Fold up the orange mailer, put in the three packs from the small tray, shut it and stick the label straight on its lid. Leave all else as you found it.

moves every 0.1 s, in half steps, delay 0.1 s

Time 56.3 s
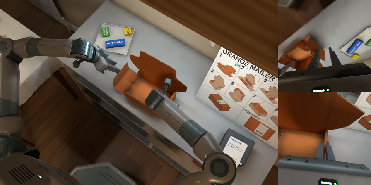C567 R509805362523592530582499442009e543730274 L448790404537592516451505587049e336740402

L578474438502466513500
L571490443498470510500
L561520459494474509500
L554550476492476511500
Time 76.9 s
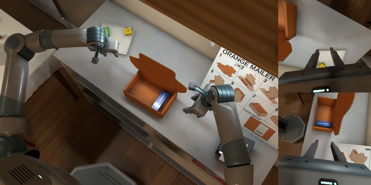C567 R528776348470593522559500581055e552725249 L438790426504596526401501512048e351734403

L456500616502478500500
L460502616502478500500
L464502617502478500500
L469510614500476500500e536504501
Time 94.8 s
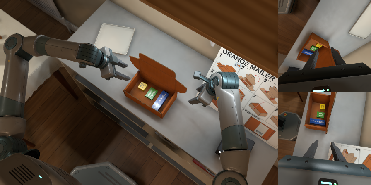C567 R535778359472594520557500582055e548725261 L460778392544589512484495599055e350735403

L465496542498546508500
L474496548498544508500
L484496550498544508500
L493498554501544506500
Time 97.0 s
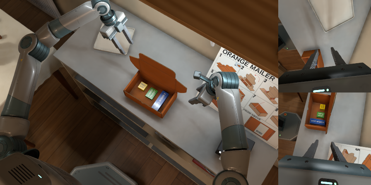C567 R535778359472594520557500582055e549725261 L461778424528594480557500582055e366735402

hold
hold
R468502516507500507500 L526502485495500493500
R438508536511500516500 L553506470491500486500
R418512551516500524500 L572512455487500481500
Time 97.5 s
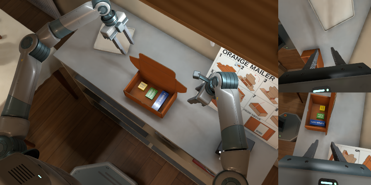C567 R532778360469593522557500582055e549725261 L463779423530593479557500582055e367736402

R418512555517500526500 L569512453487500481500
R423508550521500529500 L546508462491500486500
R428504545522500531500
R432502541522500531500
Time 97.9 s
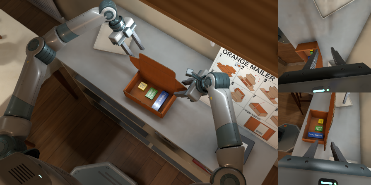C567 R518780370455584531557500582055e548732264 L474781416539588473557500582055e371741402

R439500539521500529500 L500496498
R455500530514500521500
R474500517508500512460 L497498495
R489498506504500503460 L482498476
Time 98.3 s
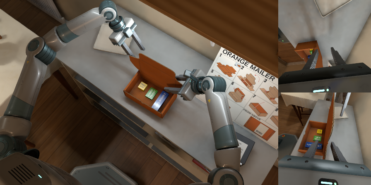C567 R509781377443572539557500582055e548741265 L474781416540587472557500582055e371742402

R494498499502500500460e497502505 L468498455e456504505
R496496497500500500478 L466498438497500495500e445512507
L477498432492500490500e450516506
L505498434486500481500
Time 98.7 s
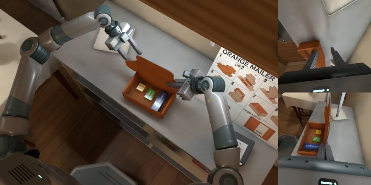C567 R507781377442571539556500583003e548742265 L470781409542587473557499582055e364742403

L533498439480502476500
L554498446477502471500
L563496451479502471500
L552498466486500481500
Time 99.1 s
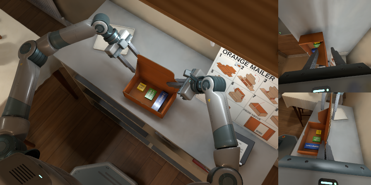C567 R508781377442571540557500582002e548742266 L476781399553576463557500582055e359749403

L530498482492500490500
L512498492
hold
hold
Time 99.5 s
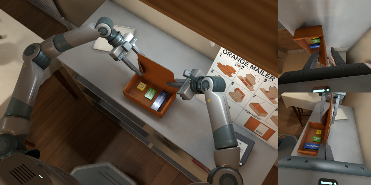C567 R508781377442571540557500582002e548742266 L481781395558571459557500582055e362754402

L500498498500500500460
L500498498500500500460
L500498498500500500460
L498498500500498498478
hold
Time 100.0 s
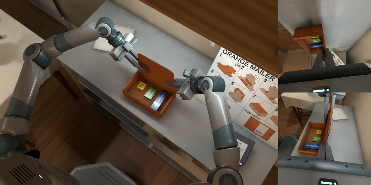C567 R508781377442571540557500582002e548742265 L481781395558571459557500582013e362754402

hold
hold
hold
R499498496500500500540
R499498496500500500540
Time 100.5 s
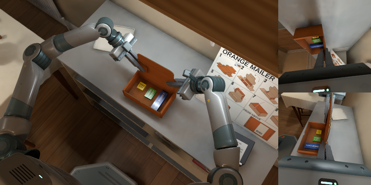C567 R508781377442571540557500582002e548742266 L481781395558571459558500582007e362754402

R499498496500500500540
R498498498500500500522 L498496498500500500500
hold
L500498498
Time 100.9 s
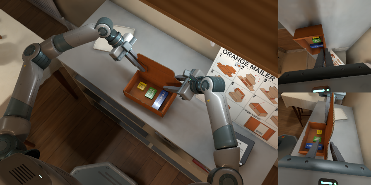C567 R508781377442571540557500582054e548742265 L481781395558571460557500582007e361754402

R512496490497500493500
R538494473487500481500
R560490457481500472500
R569488449477500465500e494432501
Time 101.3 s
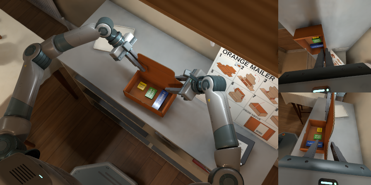C567 R512780375447577537557500582054e548740265 L481781396558571459557500582007e362754402

R577490444477500465500
R586488440476500467500
R594488450479500471500
R599488475486500479500
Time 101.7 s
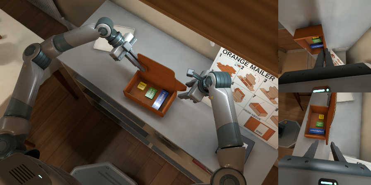C567 R526779365464590525557500582054e548729263 L481781395558571460557500582007e362754402

R580494516
R542502555500500500500
R489510577506500509500
R440516576513500519500
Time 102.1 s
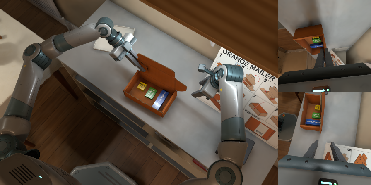C567 R539778368469593521557500582054e545726269 L481781395558571460557500582007e362754402

R420514543514500519500
R429510496
R440500461509500508500
R442500452508500510500e529510445
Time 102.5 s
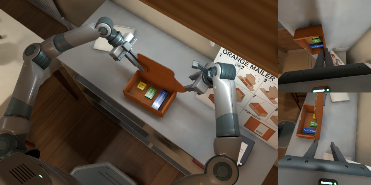C567 R527780374461588527557500582054e544731273 L481781395557571459558500581007e362754402

R435500469511500516500
R433500497514500523500
R431500521519498528500
R431498537520498533500
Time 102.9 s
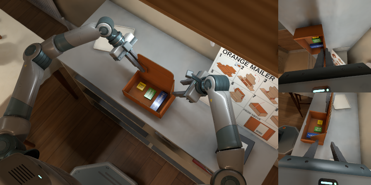C567 R517781371453582534557499582054e549734263 L481781395557571458559500581007e362753402

R443498538517500526500
R464498527
R481496514505500507500
R491498504502500502500
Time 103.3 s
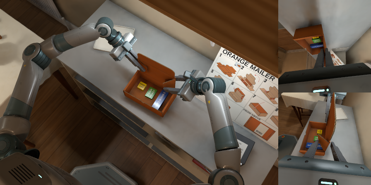C567 R508781377442571540557500582054e549742264 L481781396558571460557500582007e361753402

hold
hold
R500498500500500500460
R500498500500500500460
R498498500500500500460
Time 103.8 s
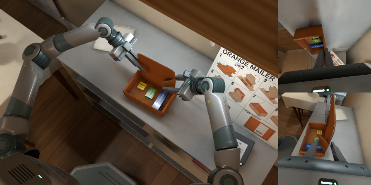C567 R507781377442571540557500582055e549742265 L481781396558571460557500582007e362753402

R498498498
hold
hold
R498498498500500500490
